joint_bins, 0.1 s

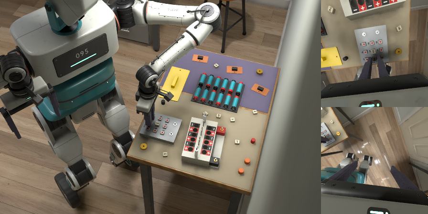R joints 128 63 -84 131 -49 107 -105, 259 -240 293, 0 0 -100, 0 -100 0, 128. L joints 101 41 -113 131 86 -73 124, 317 146 44, 0 0 -100, 57 -82 0, 20. Torso joints 349. Base. Camera 1114 -363 1384, -49 35 -80, 59 80 -2

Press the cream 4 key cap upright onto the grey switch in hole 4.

128 128 128 128 128 128 128 255 134 136 127 132 133 126 124 40 128 128 128 128
